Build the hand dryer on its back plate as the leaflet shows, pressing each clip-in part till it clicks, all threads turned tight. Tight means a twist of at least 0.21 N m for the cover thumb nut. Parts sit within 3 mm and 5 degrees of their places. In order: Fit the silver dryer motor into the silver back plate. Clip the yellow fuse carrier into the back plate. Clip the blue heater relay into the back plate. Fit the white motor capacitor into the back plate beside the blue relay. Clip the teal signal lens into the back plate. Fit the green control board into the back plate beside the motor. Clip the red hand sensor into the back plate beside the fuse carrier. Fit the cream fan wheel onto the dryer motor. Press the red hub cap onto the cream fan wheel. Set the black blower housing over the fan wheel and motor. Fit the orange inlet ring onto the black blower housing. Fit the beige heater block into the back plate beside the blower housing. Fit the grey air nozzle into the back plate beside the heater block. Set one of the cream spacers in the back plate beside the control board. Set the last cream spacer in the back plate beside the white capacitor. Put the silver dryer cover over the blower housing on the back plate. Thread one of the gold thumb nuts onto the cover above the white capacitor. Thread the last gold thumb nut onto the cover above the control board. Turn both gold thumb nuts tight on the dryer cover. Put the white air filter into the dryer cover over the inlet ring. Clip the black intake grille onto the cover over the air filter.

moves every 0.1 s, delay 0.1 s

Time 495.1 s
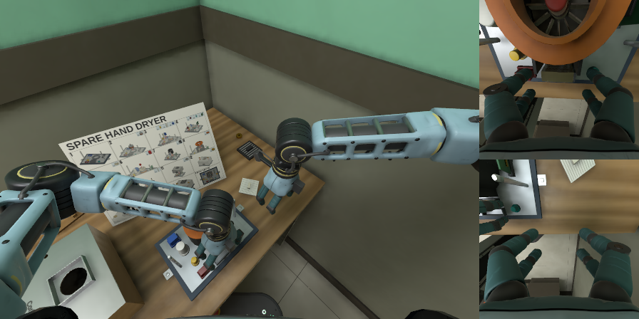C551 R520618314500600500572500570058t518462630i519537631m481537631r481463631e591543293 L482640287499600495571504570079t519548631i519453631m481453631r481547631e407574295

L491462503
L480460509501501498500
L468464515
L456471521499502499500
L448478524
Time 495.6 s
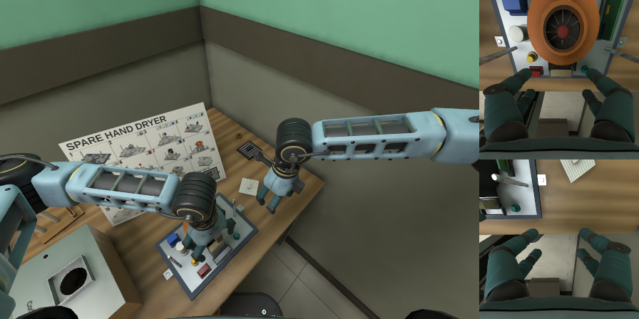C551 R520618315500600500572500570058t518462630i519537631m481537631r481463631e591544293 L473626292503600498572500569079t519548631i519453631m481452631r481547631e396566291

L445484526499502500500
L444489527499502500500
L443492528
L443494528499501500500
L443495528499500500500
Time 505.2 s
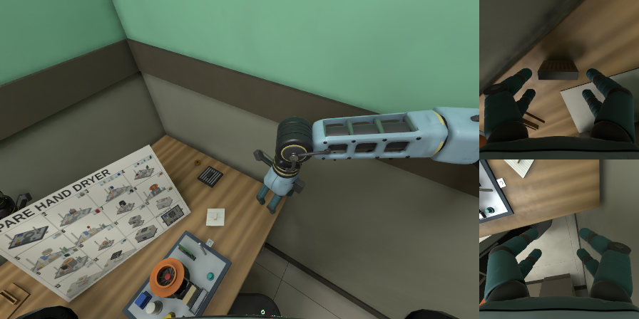C551 R521617315500600500572500570058t518462630i519537631m481537631r481463631e592543293 L333662305500600500594500535079t519547631i519453631m481452631r481547631e371563255

hold
L501499499
Lt500488500i500512500m500512500r500488500
hold
Lt500488500i500512500m500512500r500488500
Lt500488500i500512500m500512500r500488500
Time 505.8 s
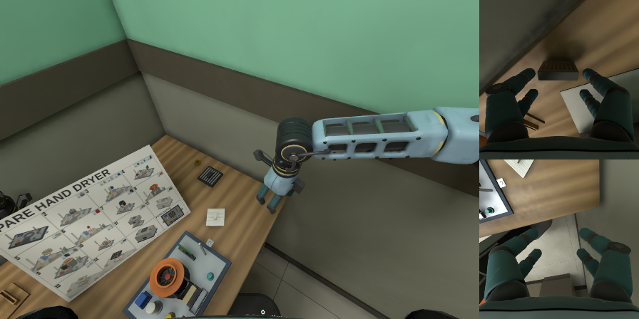C551 R521617315500600500572500570058t518462630i519537631m481537631r481463631e592543293 L333662305500600500594500535060t519537631i519462631m481461631r481538631e371563255

Lt500488500i500512500m500512500r500488500
Lt500501500i500500499m500512500r500488500
Lm500512500r500488500
Lt500490498i500515498m500511497r500488497
Lt500470490i500541486m500533483r500467483
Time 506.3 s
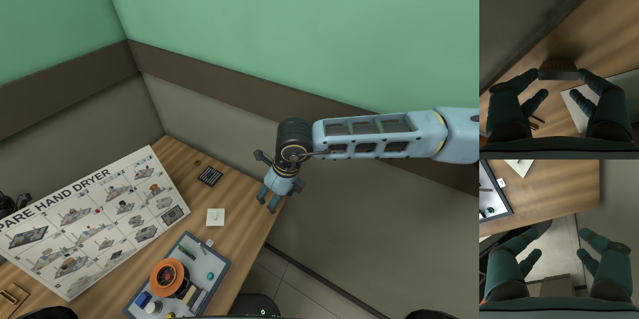C551 R521617315500600500572500570058t518462630i519537631m481537631r481463631e592543293 L333662305500600500594500535054t519534631i519464631m481478631r481522631e371563255

Lt500457479i500558466m500546464r500454463
Lt500455476i500561458m500542463r500459462
Lt499455475i500563455m500534470r500467469
Lt499455476m500533471r500467471
Lr500467470
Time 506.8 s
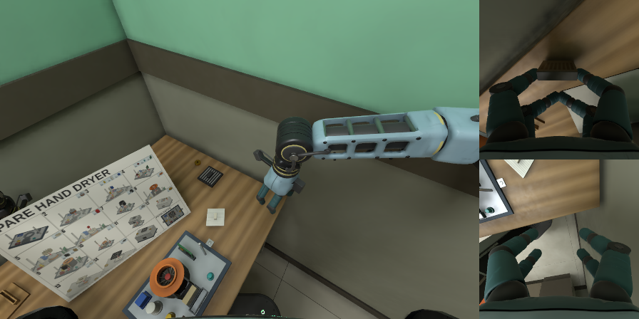C551 R521617315500600500572500570058t518462630i519537631m481537631r481463631e592543293 L333662305500600500594500535048t518529630i519465631m481495624r481504623e371563255

Lm500533470
hold
L501497499
L502488500
L504476502
L511463507
L519454513
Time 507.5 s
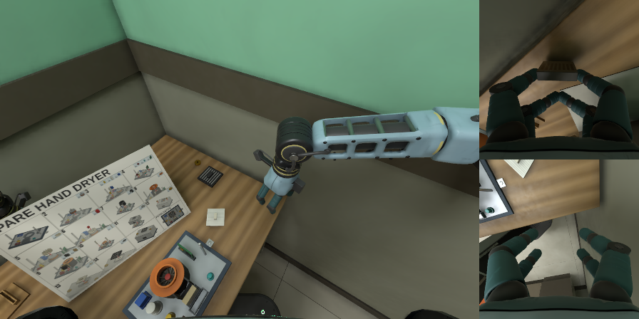C551 R521617315500600500572500570058t518462630i519537631m481537631r481463631e592543293 L333659306500600500594500535048t518529630i519465631m481495624r481504624e370560252

L526449517
L530448520
L533448520500499500500
L534449520500498500500
L535449520500497500500
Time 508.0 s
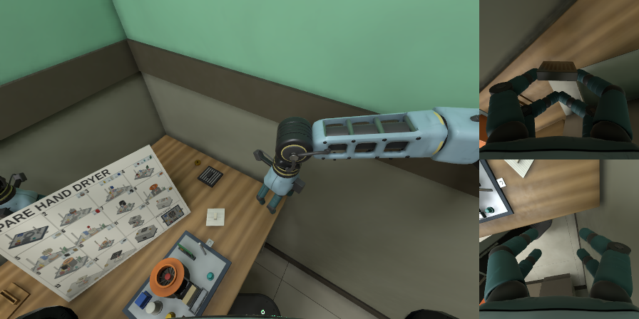C551 R521617315500600500572500570058t518462630i519537631m481537631r481463631e592543293 L343639313500600500594500535048t518529630i519465631m481495624r481504624e368554246

L536450519500496500500
L537451518500495499500
L539451517500494499500
L540452516501493500500
L542453515501492500500
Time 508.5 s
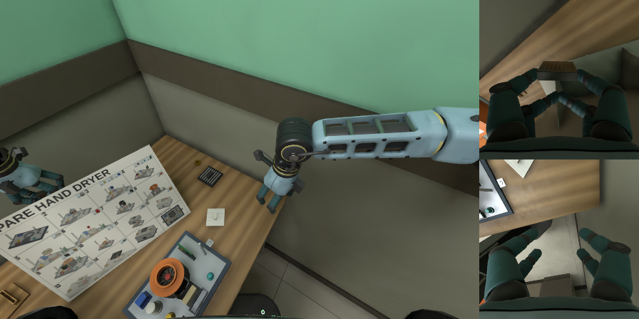C551 R521617315500600500572500570058t518462630i519537631m481537631r481463631e592543293 L358620321499600501591500541048t518529630i519465631m481495624r481504624e368552245

L544454513501490500500
L545456512501488500500
L546458509501486500500
L546461507501485501500
L542467504501485501500
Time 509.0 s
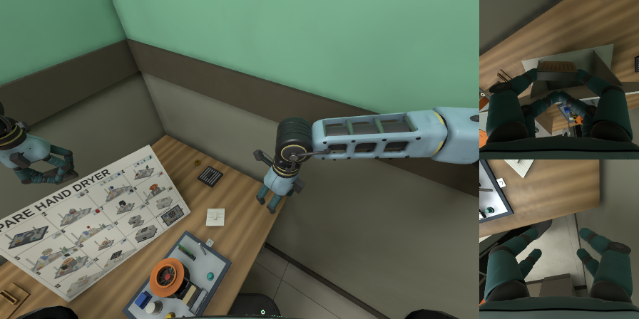C551 R521617315500600500572500570058t518462630i519537631m481537631r481463631e592543293 L375602326498600503584500555048t518529630i519465631m481495624r481504624e368551249

L534475501500487501500
L523485500500491500500
L512492499
hold
hold
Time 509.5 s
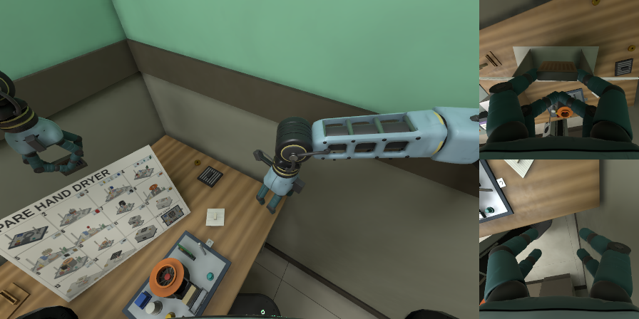C551 R520617315500600500572500570058t518462630i519537631m481537631r481463631e591543293 L385594327497600503575500566048t518529630i519465631m481495624r481504624e369550251

hold
R501499499 L501499499
R501495499e500496500 L501494499e500493501
R501488499e500489500 L501487499e500486501
R501483499e500483500 L501482499i499562455e500481501
R501483499e499483500 L501483498e500483501
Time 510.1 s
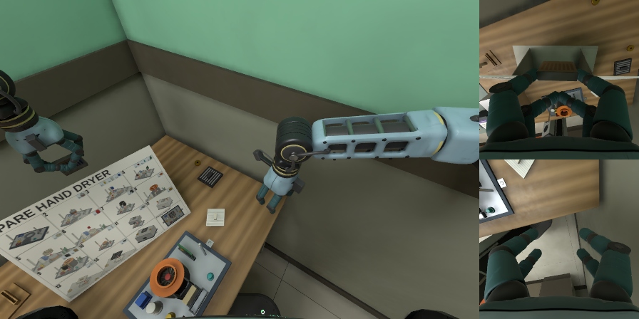C551 R520617315500600500572500570058t518462630i519537631m481537631r481463631e592542293 L385594327497600503575500566048t518529630i519465631m481495624r481504624e369549251

Li499562455
Li499562455
Li499562455
Li499562455
Lt501456477i499562455
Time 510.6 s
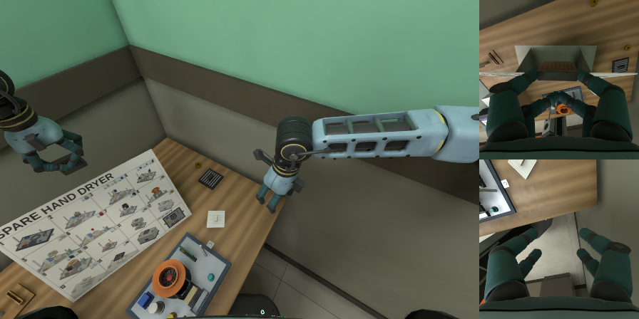C551 R520617315500600500572500570058t518462630i519537631m481537631r481463631e591542293 L385594327497600503575500566048t518529630i519465631m481495624r481504624e369550251

Li499562455
Li499562455
Lt499456477i499562455 B494498503
Li499562455 B481495509
Li499562455 B465490517
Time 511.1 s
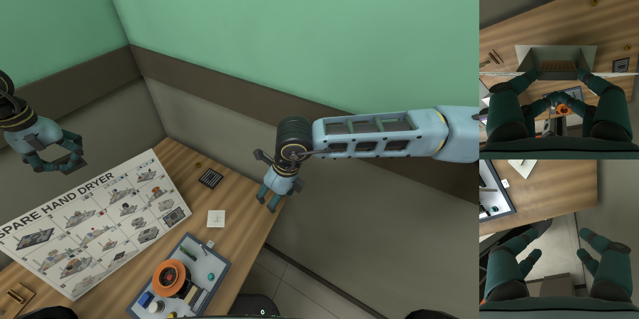C551 R521617314500600500572500570058t518462630i519537631m481537631r481463631e592542290 L385594326497600502575501566048t519529630i519465631m481495624r481504624e369549249

Li499562455 B454487522
R503497491 Li499562455 B450486523
Li499562455 B454488521
Li499562455 B467491515
Li499562455 B484496508
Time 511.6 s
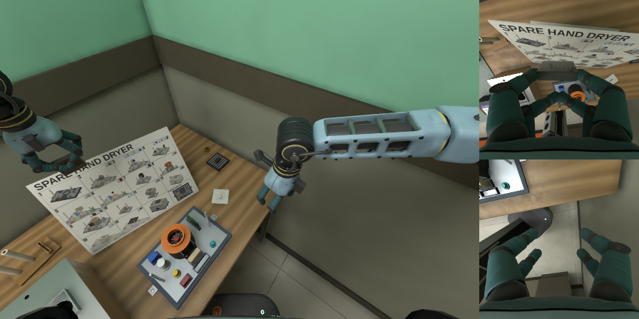C550 R520616316500600501572499570058t518462630i519537631m481537631r481463631e591543297 L385593328497600504575499566048t519529630i519465631m481495624r481504624e368550255

Li499562455
Li499562455
Li499562455
Li499562455
Li499562455
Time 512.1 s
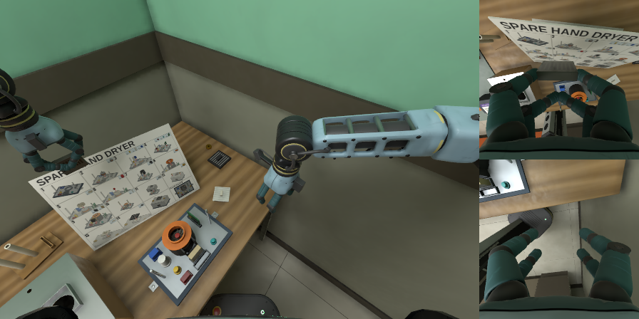C551 R521617314500600500572500570058t518462630i519537631m481537631r481463631e592542291 L385594326497600502575500566048t519529630i519465631m481495624r481504624e369549250

Li499562455
Li499562455
Li499562455
L501500502i499562455
Li499562455
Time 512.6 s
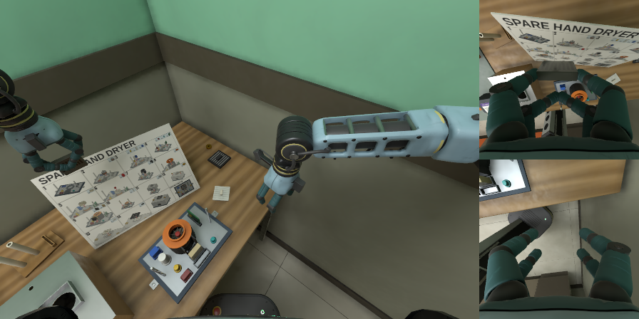C551 R521617315500600500572500570058t518462630i519537631m481537631r481463631e592542293 L385594327497600503575500566048t519529630i519465631m481495624r481504624e369550251

Li498562455
Li498562455
Li498562454
L507504498i498562454
L520513495500499500500i498562454
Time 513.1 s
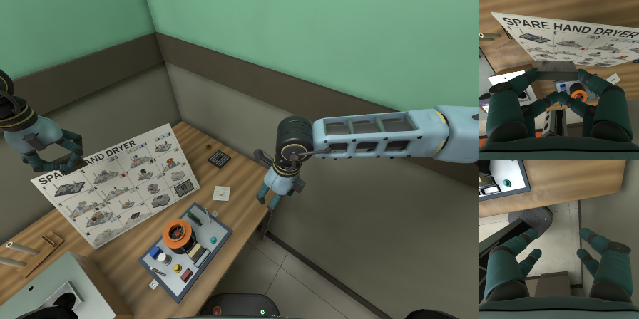C550 R521617315500600500572500570058t518462630i519537631m481537631r481463631e592543293 L385594327497600503575500566048t519529630i519465631m481495624r481504624e369550252

L535522490i498562454
L547529486500498499500i498562454
L553533483499498499500i498562454
L556535482499497499500i498562454
L557535481499497499500i498562454
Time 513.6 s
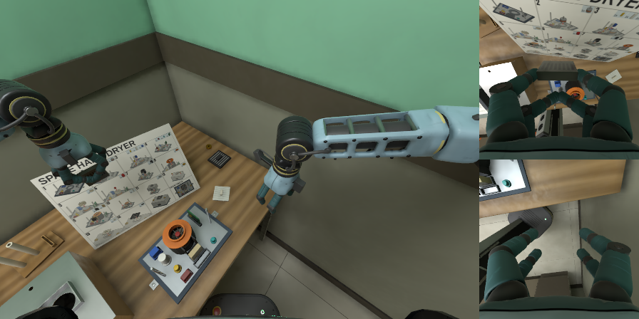C551 R521617315500600500572500570058t518462630i519537631m481537631r481463631e592542293 L402605322497600502574500568048t519529630i519465631m481495624r481504624e369551253

L557534481499497499500i498562454
L557533480500497499500i498562454
L557532478500497499500i498562454
L558531477500497498500i498562454
L558530475499497498500i498562454e512512529
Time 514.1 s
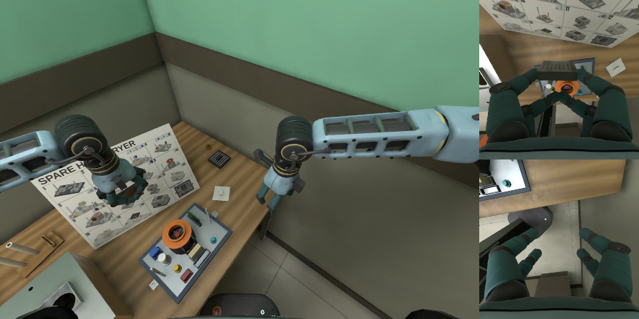C551 R521617315500600500572500570058t518462630i519537631m481537631r481463631e591542293 L424619315498600502570500571048t519529630i519465631m481495624r481504624e371555260

L558529474499497498500i498562454e515512532
L557527473499496499500i498562454
L557526471500496499500i498562454
L556524469500496499500i498562454
L555523466500495499500i498562454
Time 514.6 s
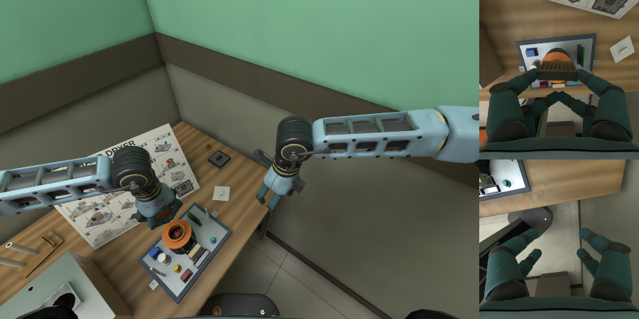C551 R520617315500600500572500570058t518462630i519537631m481537631r481463631e591542293 L447630304499600501567500574048t519529630i519465631m481495624r481504624e379561274

L552523462500495499500i498562454
L548526460500495499500i498562454
L540532459500495499500i498562454
L530540463500495499500i498562454
L518550472i498562454
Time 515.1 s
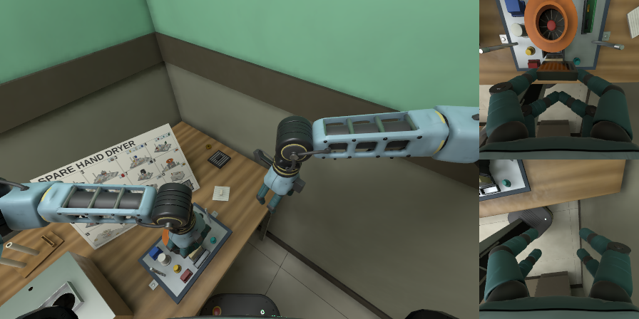C551 R520617315500600500572500570058t518462630i519537631m481537631r481463631e591542293 L465642289500600500561500579048t519529630i519465631m481495624r481504624e390573283

L509553481i498562454
L503548490i498562454e510519498
L501535495500500500500i498562454
L500520498i498562454
Li498562454
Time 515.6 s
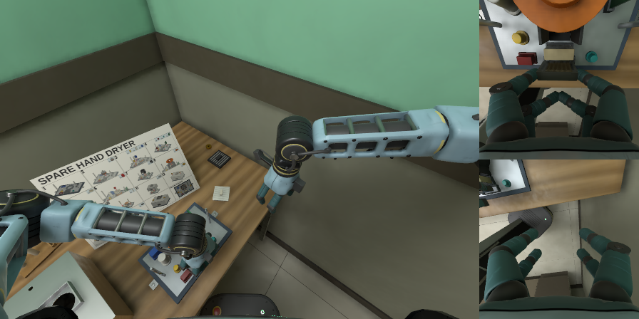C551 R520617315500600500572500570058t518462630i519537631m481537631r481463631e591542293 L468659285500600500560500580048t519529630i519465631m481495624r481504624e395581283

Li498562454
Li498562454
Li498562454
Li498562454
Li498562454
Li498562454
L499500500i498562454
Li498562454
Li498562454
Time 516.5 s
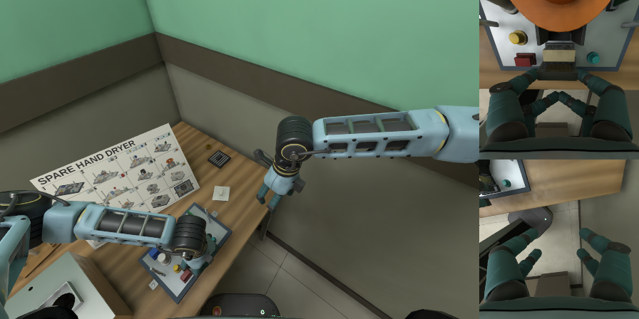C551 R520617315500600500572500570058t518462630i519537631m481537631r481463631e591542293 L467659285500600500560500580048t519529630i519465631m481495624r481504624e395581283

Lt500456478i498562454
Li498562454
Li498562454
Li498562454
L501501500499500501500i498562454
L502502500497500501500i498562454
L502503500i498562454
L502504500i498562454
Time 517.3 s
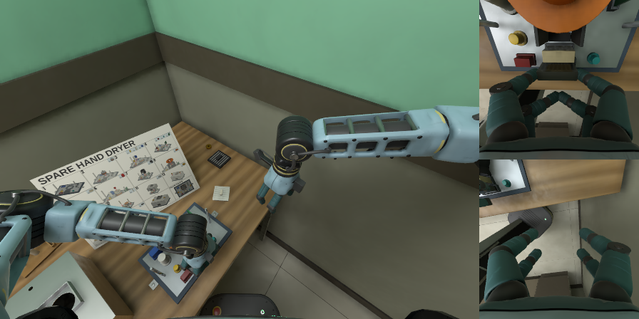C551 R520617315500600500572500570058t518462630i519537631m481537631r481463631e591542293 L467660285499600498560502580048t519530630i519465631m481495624r481504624e396581284

L501505499i498562454
L501505499i498562454
L500504499i498562454
Li498562454
Li498562454
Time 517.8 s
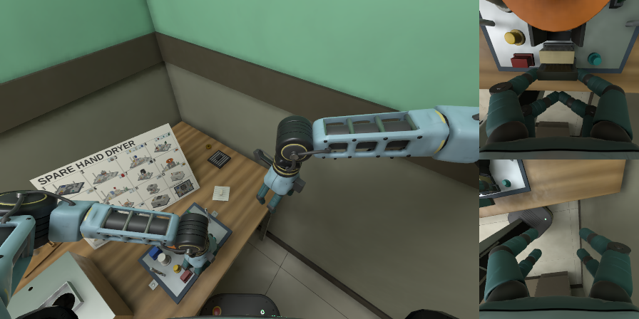C551 R520617315500600500572500570058t518462630i519537631m481537631r481463631e591542293 L468662285499600497560503580048t519530630i519465631m481495624r481504624e396582284

Li498562454
Li498562454
Li498562454
L500502499i498562454
L500506499i498562454
L500508499i498562454
Li498562454
L500503499i498562454
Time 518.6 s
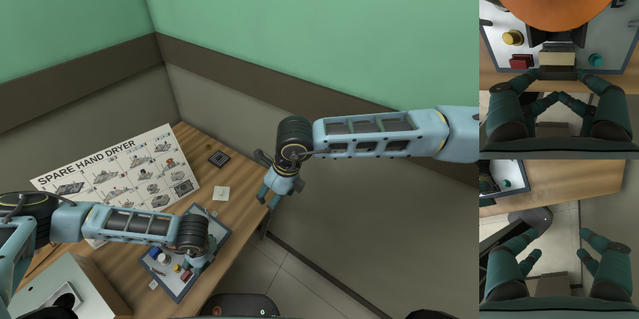C551 R520617315500600500572500570058t518462630i519537631m481537631r481463631e591542293 L468664285499600497560503580048t519530630i519465631m481495624r481504624e397583283

Li498562454
L500501499i498562454
Li498562454
Lt500463485i498556468m500528478r500472477
Lt500485497i499525494m500512493r500488493
Lt500501500i500499500m500499500r500501500
Lt500503500i500497500m500497500r500503500
Lt500505500i500496500m500496500r500504500
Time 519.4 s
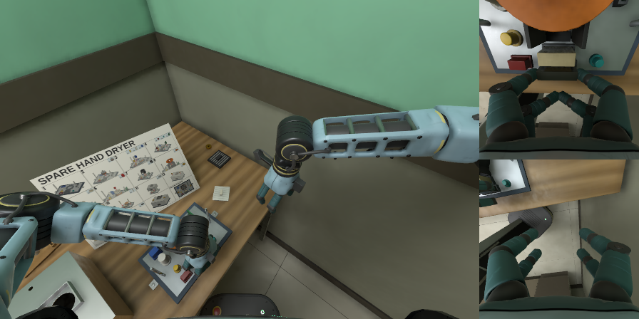C551 R520617315500600500572500570058t518462630i519537631m481537631r481463631e591542293 L468664286499600498560503580052t519531630i519463631m481493625r481506625e397583283

Lt500515500i500486500m500473505r500527505
Lt500515501i500486500m500470506r500530506
Lt500507501i500493500m500473505r500528505
Lt499499501i500502500m500484502r500517502
Li500507500m500491501r500509501
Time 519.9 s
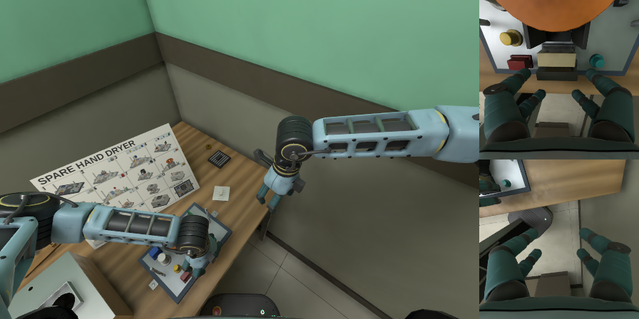C551 R520617315500600500572500570058t518462630i519537631m481537631r481463631e591542293 L468664285499600497560503580078t519545631i519451631m481465631r481535631e397583283

Lr500505500
Lm500497500
L500499499r500502500
hold
hold
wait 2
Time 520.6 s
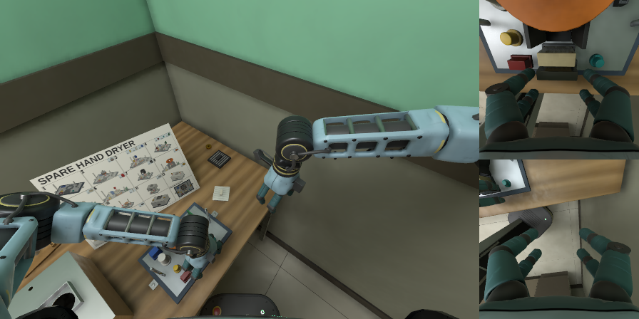C551 R520617315500600500572500570058t518462630i519537631m481537631r481463631e591542293 L468664285499600497560503580069t518543632i519457631m481458631r481542631e397583283

L500499499
L500498499
L499490500501500500500
L498481501502499499500
L496475504503498499500
L495475507502496499500
L496482506
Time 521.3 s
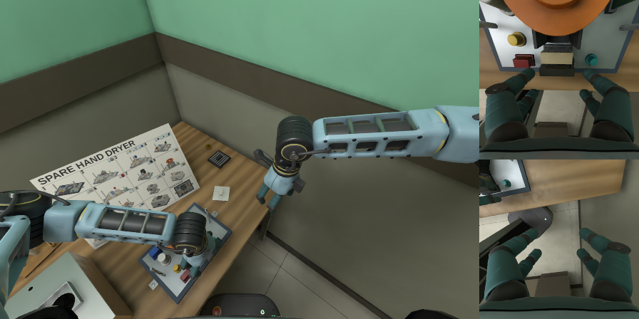C551 R520617315500600500572500570058t518462630i519537631m481537631r481463631e591542293 L467658287500600500559500581069t518543632i519457631m481458631r481542631e394580283

hold
L499496501
hold
hold
hold
L492490508501495501500t500490500i500510500m500511500r500489500
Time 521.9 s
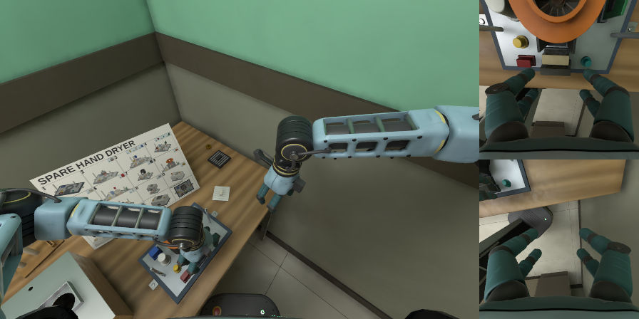C551 R520617315500600500572500570058t518462630i519537631m481537631r481463631e591542293 L466655288500600500557500582069t518543632i519457631m481458631r481542631e393579283

L481480517501489501500t500489500i500512500m500512500r500488500
L465471525501482502500t500489500i500512500m500512500r500488500
L450470527501479502500t500496499i500506499m500507499r500493499
L437474521501478502500t500480494i500528491m500529491r500471491
L428480513501479501500t500492498i500512498m500511498r500489498
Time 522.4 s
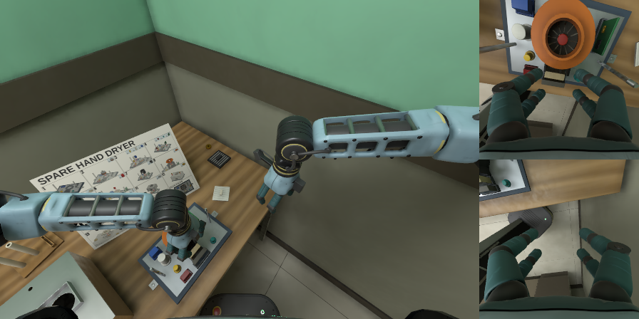C551 R520617315500600500572500570058t518462630i519537631m481537631r481463631e591542293 L452646296498600501538500592038t518527630i519473630m481475630r481525630e382571275

L423487503500481500500t500477492i500533487m500532487r500468487
L422492495500484500500t500508503i500489504m500488504r500512504
L422496489500486500500
L422499486500487500500i500480506r500520506
L422501484500487500500
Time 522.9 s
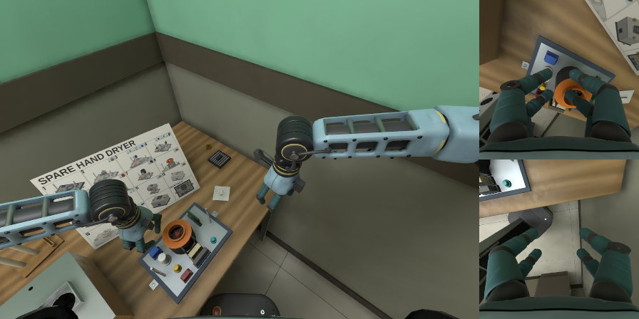C551 R521617315500600500572500570058t518462630i519537631m481537631r481463631e592542293 L422643296499600500516500599033t518526631i519476631m481477631r481523631e369557250

L422502484500486500500
L422502485500486500500
L422502486500485500500e501481457
L421501488500484500500
L421501489500483500500
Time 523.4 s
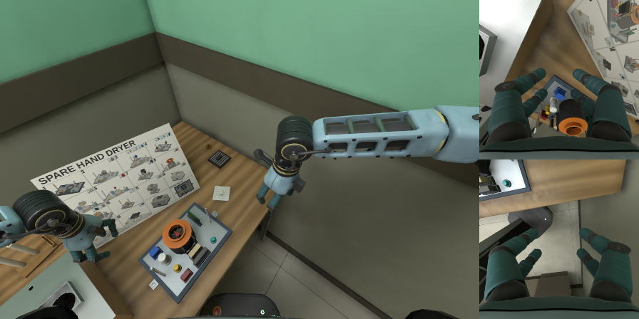C550 R521617315500600500572500570058t518462630i519537631m481537631r481463631e592543293 L390644291500600500497500600038t518528631i519473631m481473631r481527631e368548230

L421501492500482500500
L421500495500482500500
L421499499500480501500
L422498502500479501500
L422497505500477501500
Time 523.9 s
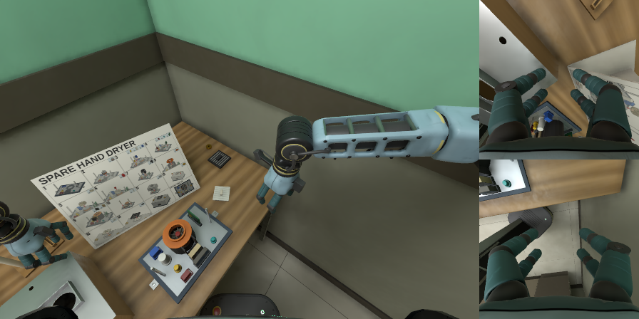C550 R521617315500600500572500570058t518462630i519537631m481537631r481463631e592543293 L358644289501600500471501596038t518528631i519473631m481473631r481527631e368546227

L423497509501476501500
L426497513501475502500
L432498515500476502500
L446500515500479502500
L461502513500484501500
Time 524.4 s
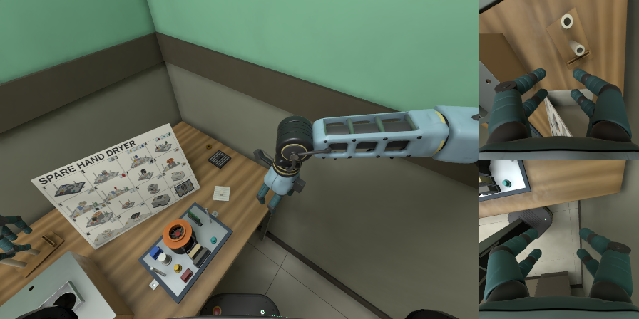C550 R521617315500600500572500570058t518462630i519537631m481537631r481463631e592543293 L330644294501600500442500581038t518528631i519473631m481473631r481527631e368552238

L477502508500490502500
hold
hold
L501500500
hold
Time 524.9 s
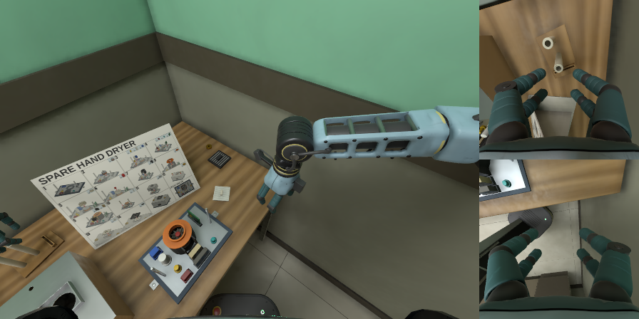C551 R521617315500600500572500570058t518462630i519537631m481537631r481463631e592543293 L323644296499600500435500576038t518528631i519473631m481473631r481527631e368554243

hold
L502510499
L502520499500500499500
L502530499
L501534499
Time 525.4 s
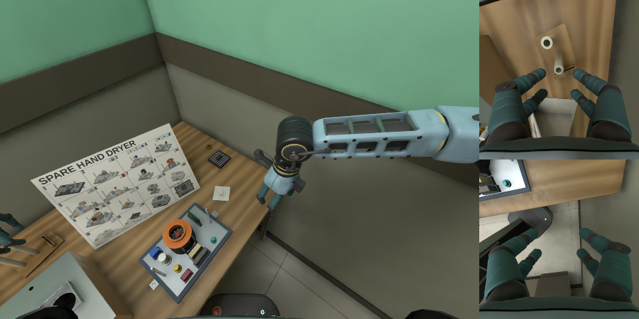C550 R521617315500600500572500570058t518462630i519537631m481537631r481463631e592543293 L324650296500600500435500576038t518528631i519473631m481473631r481527631e368557247

L502531500
L502526499
L502516499
hold
hold
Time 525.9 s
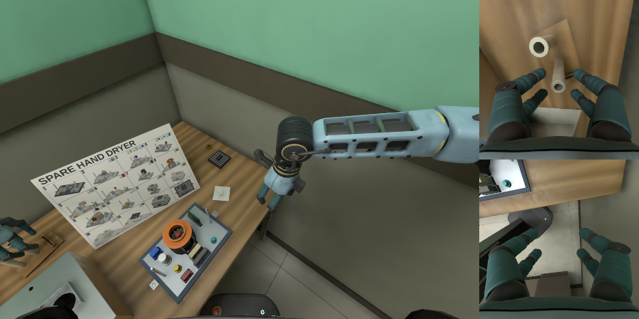C551 R521617315500600500572500570058t518462630i519537631m481537631r481463631e592543293 L324660296500600500435500576038t518528631i519473631m481473631r481527631e370562252

hold
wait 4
L502498498
hold
hold
hold
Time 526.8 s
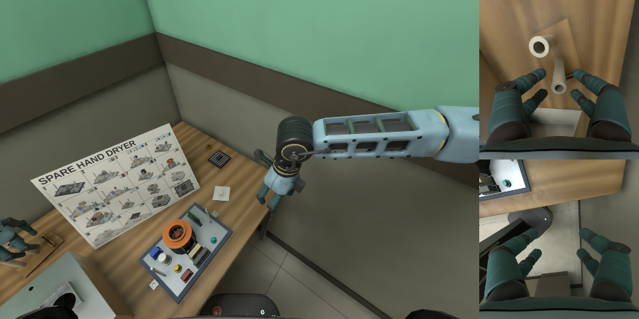C551 R521617315500600500572500570058t518462630i519537631m481537631r481463631e592543293 L324660296500600500435500576038t518528631i519473631m481473631r481527631e370562251

hold
Lt500495500i500505500m500505500r500495500
L500499499
Lt500495500m500505500r500495500
Lt500489497i500516496m500516495r500484496
Lt500498500i500501500m500502500r500498500
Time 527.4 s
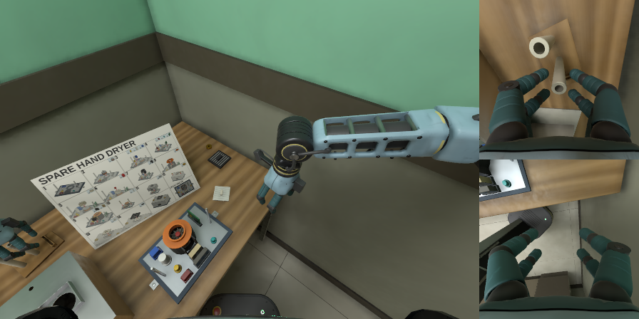C551 R521617315500600500572500570058t518462630i519537631m481537631r481463631e592543293 L324660296500600500435500576024t518520631i519480630m481480631r481520631e370562252

Lt500501500m500498500r500501500
Lm500494502
hold
Lt500496500i500504500m500504500r500497500
Li500504500m500505500
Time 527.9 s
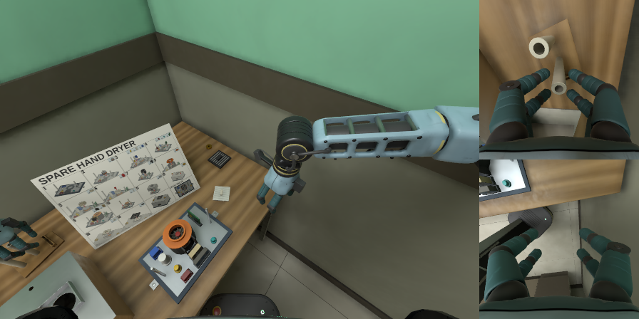C551 R521617315500600500572500570058t518462630i519537631m481537631r481463631e592543293 L324660296500600500435500576025t518521631i519479631m481480631r481520631e370562252

Li500504500m500505500
Lt500496500i500504500m500504500r500496500
Lt500496500i500504500m500505500
Lt500496500i500504500m500505500r500497500
Lt500496500i500504500m500505500r500497500
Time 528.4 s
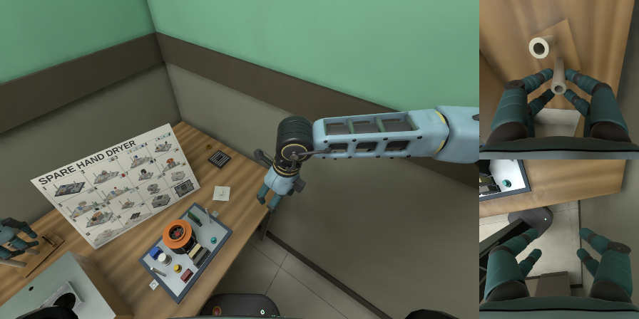C551 R521617315500600500572500570058t518462630i519537631m481537631r481463631e592543293 L324660296500600500435500576013t518514631i519485631m481487631r481515630e370562252

Lt500501500i500499500r500496500
Lr500497501
Lt500499500i500501500r500499501
Lt500494498i500509497m500507497r500495498
Lt500489496i500516494m500514494r500488494
Lt500487494i500520491m500517491r500484491
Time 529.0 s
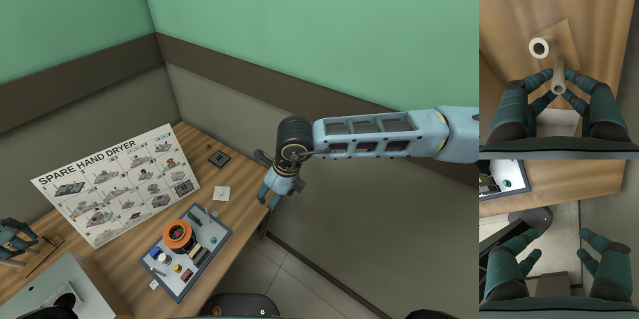C551 R521617315500600500572500570058t518462630i519537631m481537631r481463631e592543293 L324660296500600500435500576011t518513631i519486631m481493630r481510630e370562252

Lr500487493
Lt500488495
Li500520491
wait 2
L502483499
L503468499
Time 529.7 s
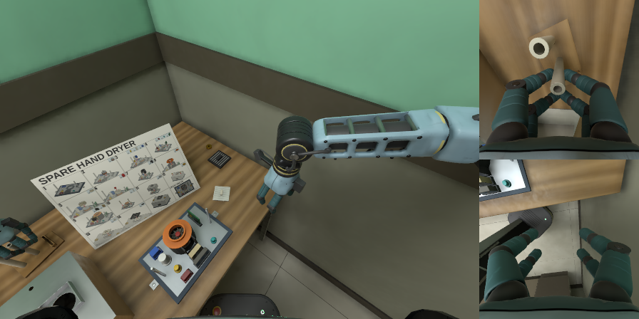C551 R521617315500600500572500570058t518462630i519537631m481537631r481463631e592543293 L324659296500600500435500576009t518512630i519487631m481496628r481507629e370561251

L511456500
L522454502
L540460505
Re500500501 L557467509500501500500e498484467
L570472511
